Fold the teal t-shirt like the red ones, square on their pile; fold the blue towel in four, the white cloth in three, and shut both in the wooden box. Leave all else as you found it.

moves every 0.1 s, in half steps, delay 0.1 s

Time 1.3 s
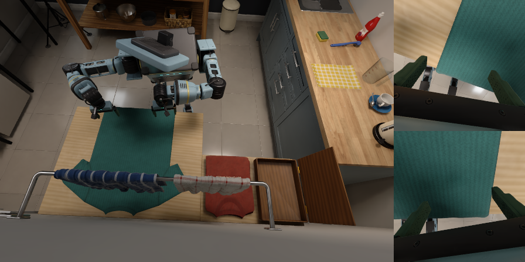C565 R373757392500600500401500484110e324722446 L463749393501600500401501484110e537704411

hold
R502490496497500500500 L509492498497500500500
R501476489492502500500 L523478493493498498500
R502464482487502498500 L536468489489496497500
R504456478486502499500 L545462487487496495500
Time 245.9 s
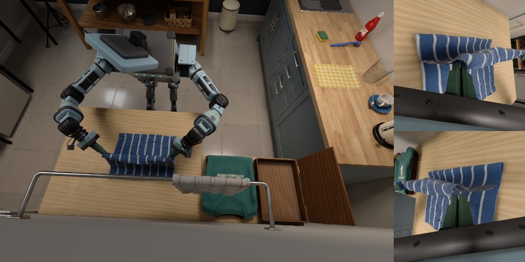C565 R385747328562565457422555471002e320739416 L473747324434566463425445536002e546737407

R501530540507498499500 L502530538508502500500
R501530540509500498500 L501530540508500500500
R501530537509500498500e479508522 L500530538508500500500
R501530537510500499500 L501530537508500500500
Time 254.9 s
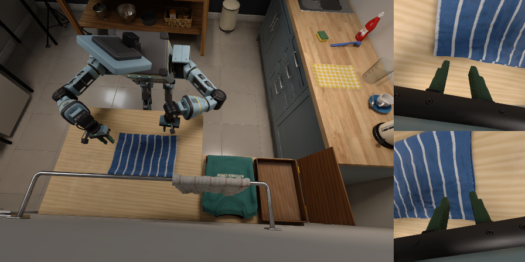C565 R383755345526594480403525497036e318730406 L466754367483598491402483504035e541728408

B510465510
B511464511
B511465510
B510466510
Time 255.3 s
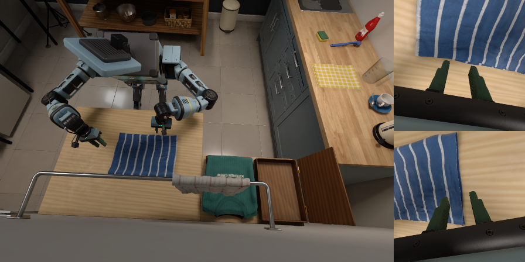C565 R374754341526594480403526494036e305730398 L456754365483598491401483501035e528728408

B509468510
B508472509
B507476507
B506480505
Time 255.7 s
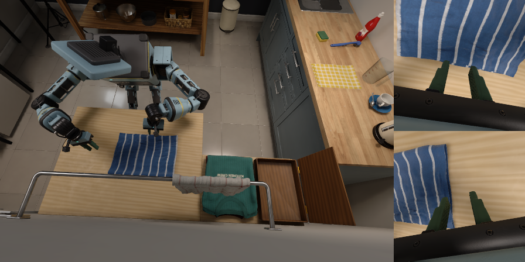C565 R363755335527594481404526491036e294730391 L445754362483598490401483498035e517728407

B504486504
B502492503
hold
hold
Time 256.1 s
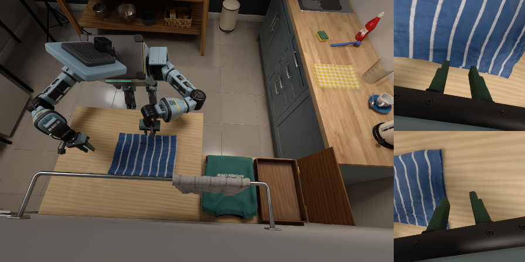C565 R360755333527594481404526490036e289730388 L441754361484598490401483497035e511728407

hold
hold
hold
R506504495 L486504502501500499500
R512506489500502503500 L471508504502502496500
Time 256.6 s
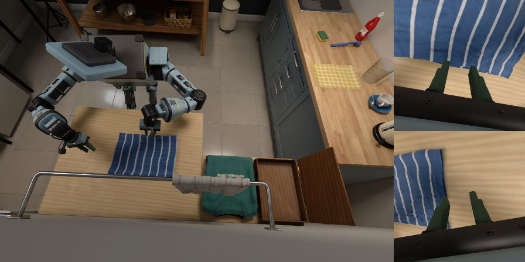C565 R360755333527594481404526490036e289730388 L441754361483598490402483497035e511728407

R516510485 L460510504500502494500
R516510482498504504500 L456510505502502493500
R519512480500504506500 L450512507503502494500
R521512478500504506500 L446514509503502494500
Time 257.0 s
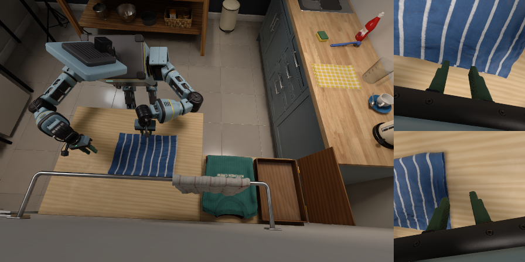C565 R363756331525595481403524491036e293730386 L435756362486599491401486497035e505728402

R524514479500504506500 L442514507503502492500
R525516477500504506500 L437514508503502492500e444492465
R524516476500504506500 L436514510502504493500e449476471
R525516477500504506500 L437516508502504493503e449472473
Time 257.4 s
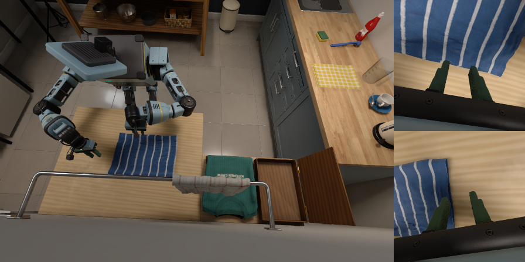C565 R368759325520596480402519494036e301729383 L421759364493600494400493499035e495727395

R527514476498504504500 L436514507503502492500
R525516474498506504500 L436516510503502492500
R525514474500506506500 L436516510503502492500
R525514477500504506500 L440516508505504493500
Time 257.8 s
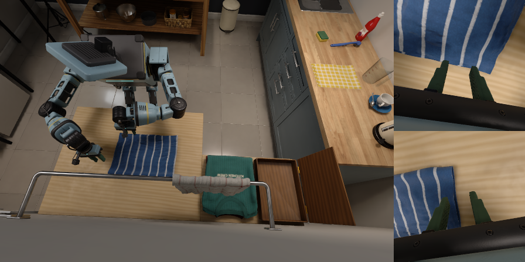C565 R374763320516597479401516498036e309729380 L408763366499600496400499501038e482724389

R524514479500504506500 L442514507503504494500
R521514478 L443514509502502493500e441482489
R519512480498502504500 L447512507502502493500e444470492
R519512483498504504500 L453510505503502494500e452478495
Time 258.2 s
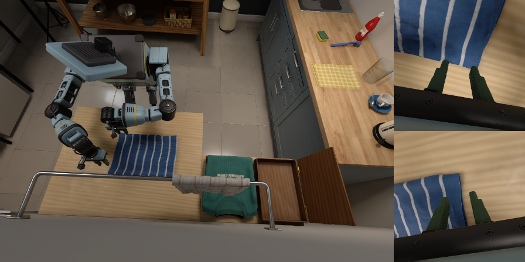C565 R379766315511597479401512501036e319728379 L395766367505600498400505503038e468723385

R518510487500504503500 L462510505502502496500
R515506487500502503500 L466506504500502497500
L480504502
L493502501
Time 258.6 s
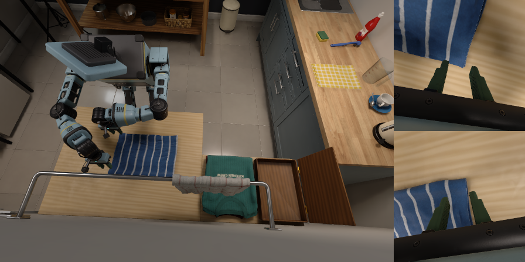C565 R382768312508597479400509503036e326728378 L386768369508600499400508504038e458720384

R500500500 L500500500500500500500
hold
hold
hold
R500510500501500499500 L503510503500500497497
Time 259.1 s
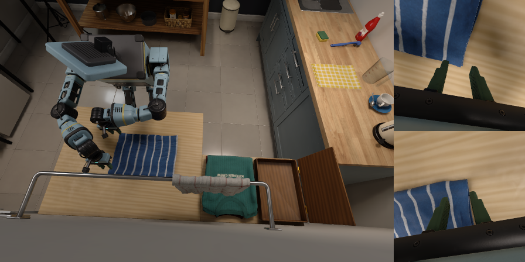C565 R383768312508597479400509503036e326728378 L385768369509600499400509505038e457720384

R500522500503500497496 L504520507502500496495
R499530501503500494500 L504530507500500494500
R500532503505500493500 L504534504499500493500
R501534501 L503536503
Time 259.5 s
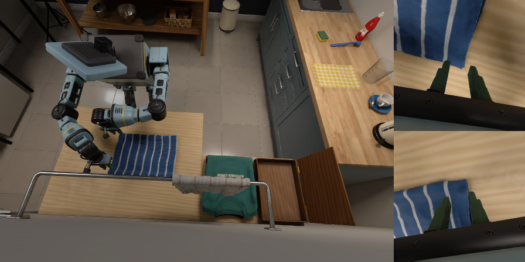C565 R383773312511598481401512503032e326730379 L386773370512599500401512505033e456722384

R501536501503500497500 L501536501500500497500
R503530500 L501532501
R500524500 L500526500
R500514500 L500514500
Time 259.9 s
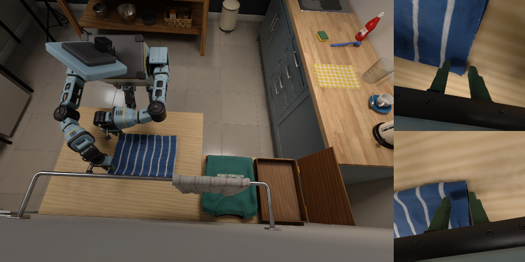C565 R383779312513598483401513503032e325734379 L386779370514599500401514505033e455726384

hold
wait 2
R500500500
R500504500 L500502500
R501506499 L501504501
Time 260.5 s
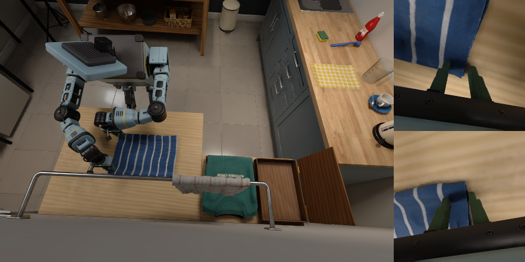C565 R383781312513598483401513503032e326735379 L386781370514599499401514505033e455727384

R501506499 L501506501
R501506499 L501506499
R500506500 L501506499
R500506500 L501506499
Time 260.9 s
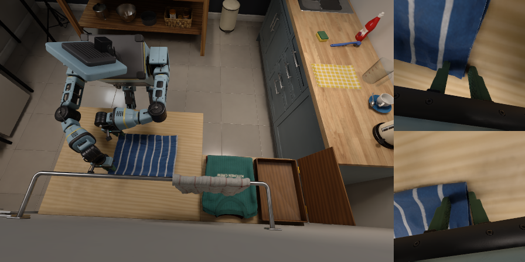C565 R383782312513598482401513503032e326736379 L386782370514599499401514505033e455727384

R500508497500500500497
R501508499500500500492 L501506499500500500493
R504506499 L504504499
R507506499500500500495 L507504499501500499489
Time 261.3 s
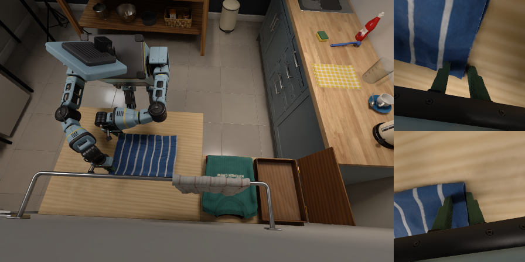C565 R383783312512598482401513503025e326736379 L386782370513599499401513505027e456728384

R507504499 L510504499
R507504499500500500494 L510502499500498497492
R507504499 L510502499
R508504500500498500495 L510502499500500500496
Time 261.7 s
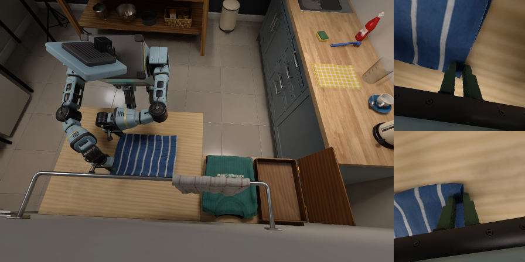C565 R384783312512598482401513503014e327736379 L388782370514599500401514504013e457728384

R508504500 L509502498
R507504499500500500495 L507502499500500500495
R506504497500500500495 L504504499500500500495
R501508499500500500495
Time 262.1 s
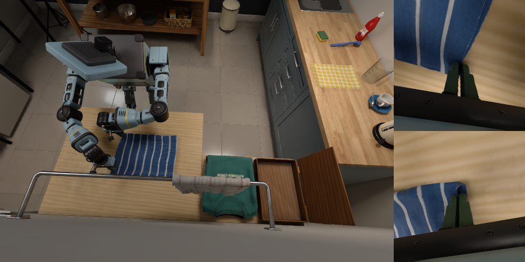C565 R386782312513598482401513502002e329736379 L390782370514599499401514504005e458728384

L501506499
hold
L501506499500500500490
hold
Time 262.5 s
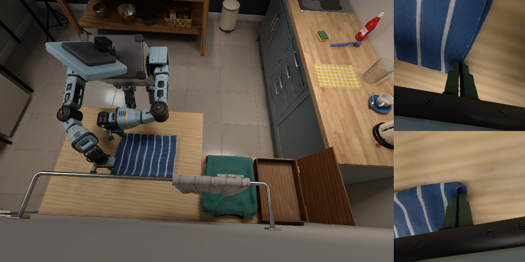C565 R386783312513597482401513502002e329736379 L390782370514599499401514504002e459727384

hold
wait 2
R494498500508502506514 L494502500500500506514
R489492502514502509532 L489498499501500510532
R489486502510502508500 L487492498501500510500
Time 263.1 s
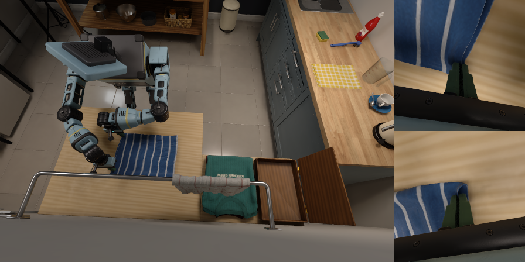C565 R386782312511598484401512503010e330735379 L389782370513599499401513505010e459728384

R487486504504500504512 L486488499500500506512
R493486504507500507500 L492486500500500508500
R503484500511502509500 L501486499499500511500
R517488501508500509500 L516492499501500510500
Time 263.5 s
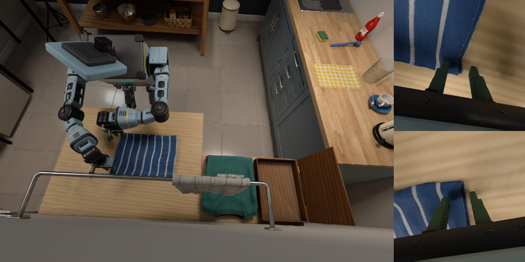C565 R383780312506599490400506504036e334732379 L387780370507600500400507505036e460728384

R523498501 L521500500
R518508499 L518508499
R511514498 L514512498
R507518499 L507512499
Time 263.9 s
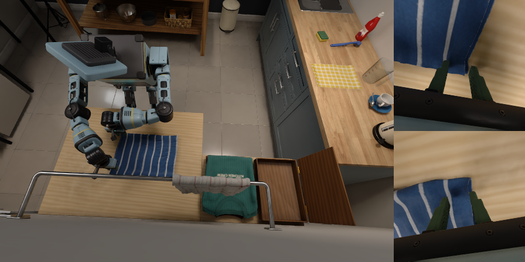C565 R387778312502600494400502504036e344729380 L390779370502600500400502505036e466729385

R503514500 L503512500
R500508500
hold
hold
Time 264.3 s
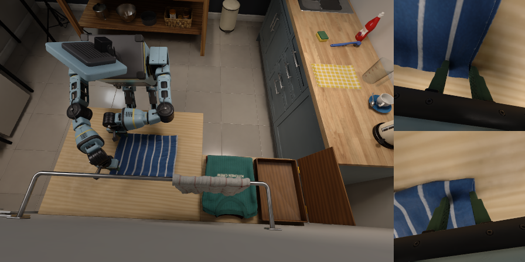C565 R388781312502600494400502504036e345730381 L391781370502600500400502505036e466730385

hold
R501494501500502500500 L500492500
R501488501499502501500 L501484501500500503500
R506488500 L508484500
R508496500 L516494499
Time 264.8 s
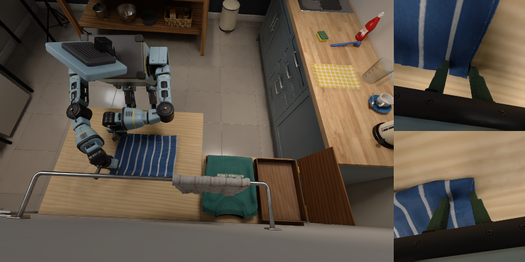C565 R388781312502600493400502505036e345730380 L391780370502600500400502505036e467729385

R507502499 L513504499
R503506500 L506510500
R500508500 L500512500
R499508499 L500510500
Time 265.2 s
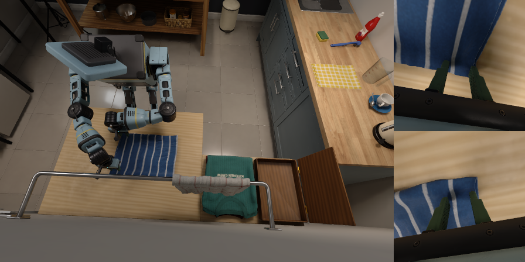C565 R390780312501600493400502505036e347729381 L394780370501600500400501505036e469730385

hold
R500502500
hold
hold
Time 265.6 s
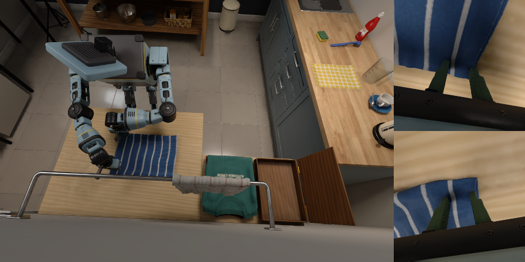C565 R389781312501600493400502505036e347730381 L394781370501600500400501505036e469730385

hold
R500502500 L500502500
R500506500 L500504500
R500508500 L500508500
R500508500 L500508500
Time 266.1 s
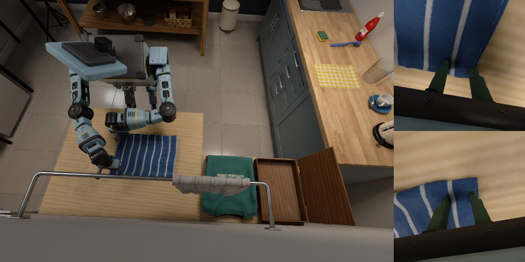C565 R389782312501600493400502505036e347730381 L394782370501600500400501505036e469731385

R500506500 L500506500
R500508500 L500506500
hold
R501508499501500501494 L500506500500500500494
L501506499
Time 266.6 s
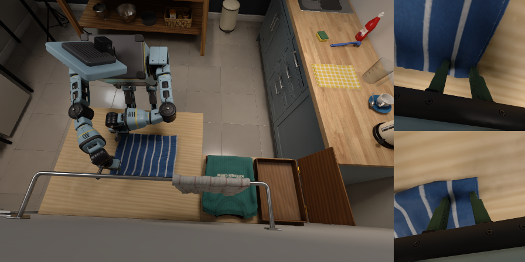C565 R389783312501600493400502505036e347731381 L394782370501600500400501505036e470731385

R504508499500500500492 L504506499501500499495
R507506499 L507506499
R508506500500500497496 L507506499500500500495
R508508500 L508506500
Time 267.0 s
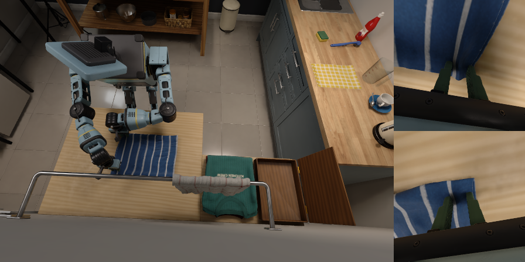C565 R390783312500600493400501505025e349730382 L394782370501600500400501505026e470731386

R507508499500500500495 L507506499500500497495
R509508498 L507506499
R507506499500500500494 L507506499500500500494
R507506499 L509506498500500500500
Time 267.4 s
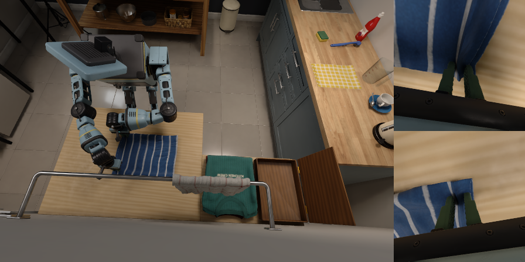C565 R391783312500600493400501505018e351730382 L395782370501600500400501505018e471731386

R507508499501500499494 L509506498501500499494
R508508500501500499494 L507506499501500499494
R507506499 L507506499
hold
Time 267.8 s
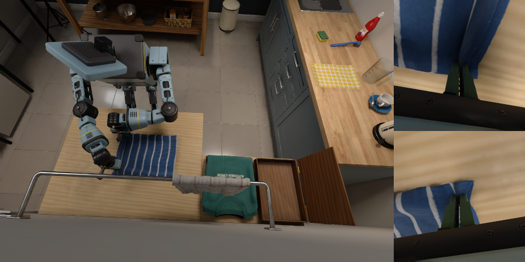C565 R392783312500600493400501505004e354729383 L396782370501600500400501505004e472731386

R504508499
hold
hold
L501500499500500508500
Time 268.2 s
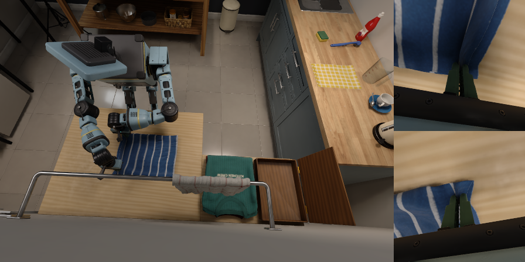C565 R392783312500600493400501505004e355728383 L397782370501600500400501505004e472731386

L501500499501500516510
L499500499499500520500
L493498498500500521515
L489498499
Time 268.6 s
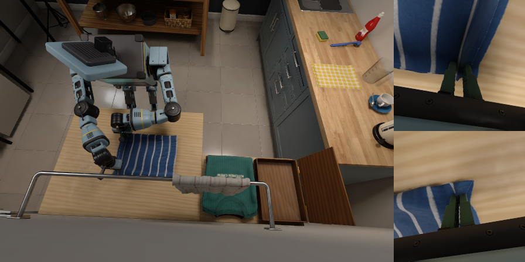C565 R392783312500600493400501505004e355728383 L397782370491600500400491505014e477733387

L487502501
L489504499499500490500
L494504500500500479500
L497506500499500472500
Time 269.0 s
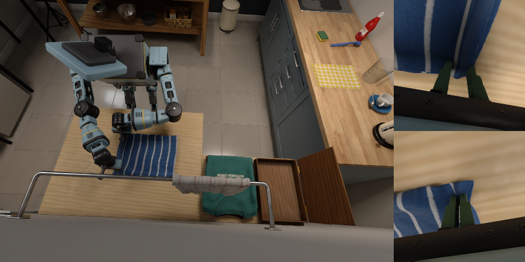C565 R392783312500600493400501505004e355728383 L394782370489599500401489505027e476734387

L499506499499500472500
L501506499499500482500
L501506499
L501508499
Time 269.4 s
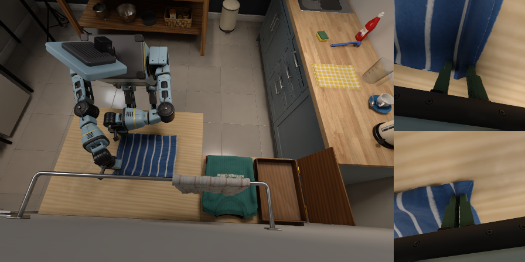C565 R392783312501600493400501505004e355728383 L394782370507600499400507505027e467731385

hold
hold
L501502499501498504503
L500496497501498507517
L496494498
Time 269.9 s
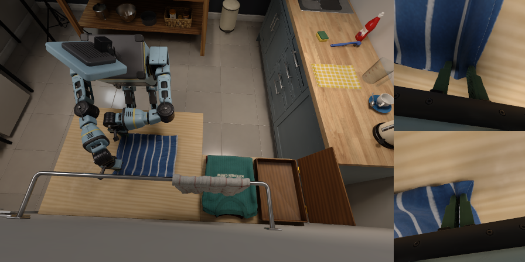C565 R392783312500600493400501505004e355728383 L394782370506600499400506505028e467731385

L492492500501502501509
L492498500500500497500
L493504498
L497508500
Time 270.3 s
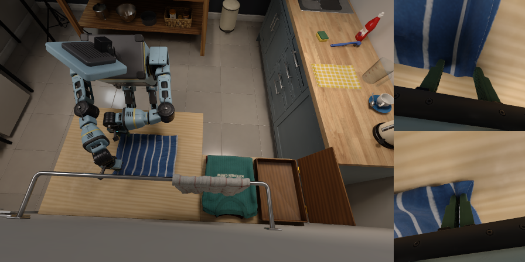C565 R392783312500600493400501505004e355728383 L393781370504600500400504504052e467731385

L501510499500500500493
L504508499
L507504499500500497485
L510504499
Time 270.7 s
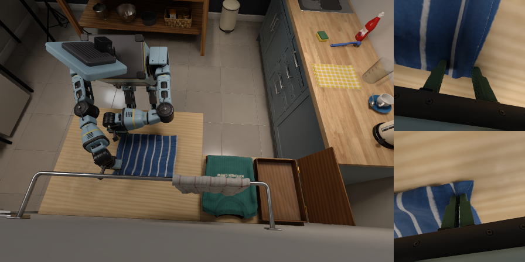C565 R392783312500600493400501505004e355728383 L393782370505600500400505504045e466731385

L510504499
hold
L504504499
hold
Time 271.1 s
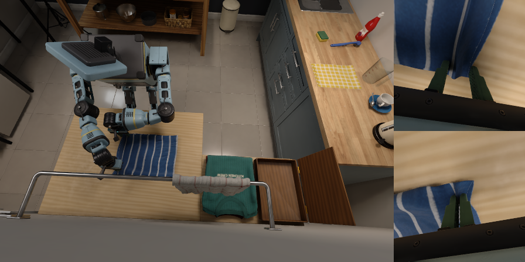C565 R392783312500600493400501505004e355728383 L394782370506600500400506504037e467731385

hold
L503504497500502500500
L503506497
L501508499
L501508499500500500500
hold
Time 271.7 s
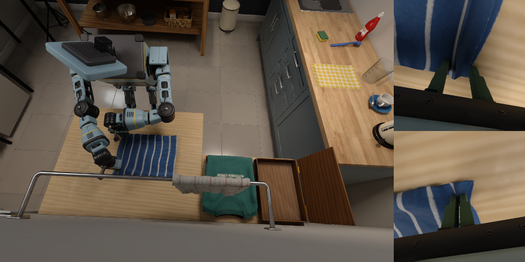C565 R392783312500600493400501505004e355728383 L394782370505600500400505505037e468731385

L503510500
L503510500500500500495
L504510499
L507510499500500497490
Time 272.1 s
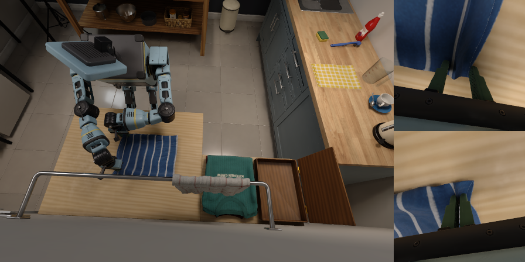C565 R392783312500600493400501505004e355728383 L394782370504600500400504505037e468731385

hold
L510508499502500496497
hold
L509510498500500497495
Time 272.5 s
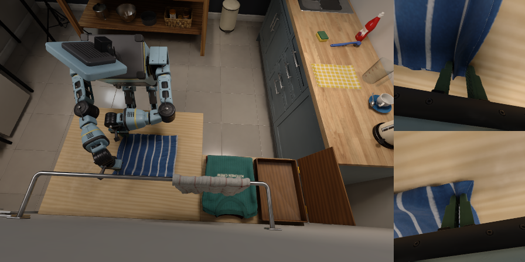C565 R392783312501600493400501505004e355728383 L395782370505600500400505505025e468731385

L509510498499500496500
L510508499500500494495
L508510500
L510508499499500496492
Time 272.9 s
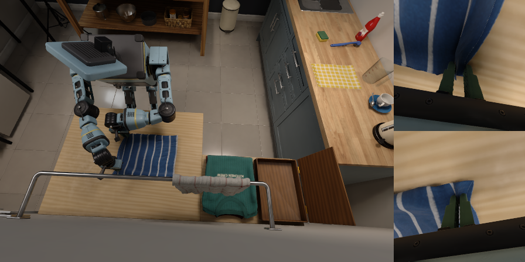C565 R392783312501600493400501505004e355728383 L396782369507600500400507505016e468731385

L511508498499500496492
L510510499500500497493
L507508499501500499493
L504508499501500499493
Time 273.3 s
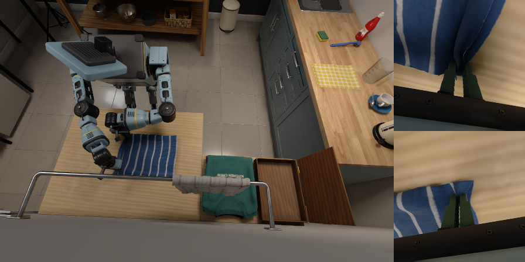C565 R392783312501600493400501505004e355728383 L397782369508600499400508505014e469731385

hold
hold
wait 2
L503508500499498496510
L500506500499498493505
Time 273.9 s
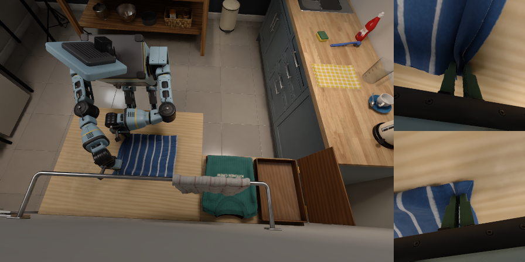C565 R392783312501600493400501505004e355728383 L397782369508600500400508505014e469731385

L496506498499500490500
L494506500501500489504
L492506500500500492511
L490506501499500493500
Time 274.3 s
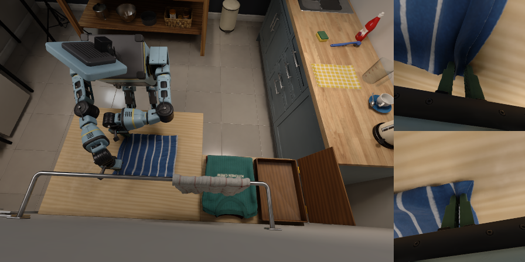C565 R392783312500600493400501505004e355728383 L397782369515599499401515505023e465730385

L489508499500500494505
L487508501
L487508501500500500504
L487508501
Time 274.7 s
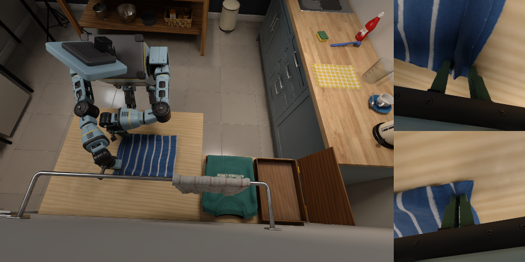C565 R392783312500600493400501505004e355728383 L395782370518598499402518505032e461729384

L486508499500500500503
L486508499
L487508501
L487508501
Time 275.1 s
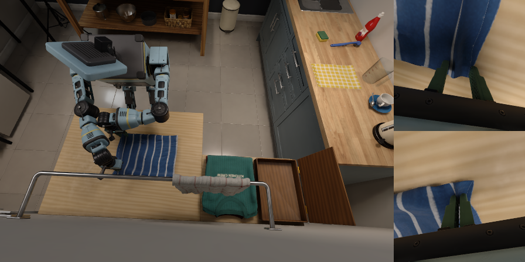C565 R392783312500600493400501505004e355728383 L392782370518598499402518504037e459729384

hold
L494508500
hold
hold
